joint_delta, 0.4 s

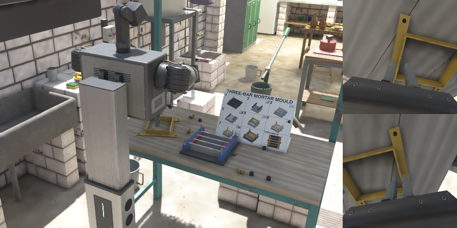R joints 74 -12 -108 71 -72 -10 61, 447 63 930, 0 0 -100, -92 -39 0, 15. L joints 82 1 -128 51 -55 16 -100, 620 133 930, 0 0 -100, -92 -38 0, 24. Torso joints 916. Base. Camera -1230 -915 1933, 80 42 -43, 47 -88 1

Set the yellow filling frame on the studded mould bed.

R459488470438541491455509 L439473501399507505451500 B500500500
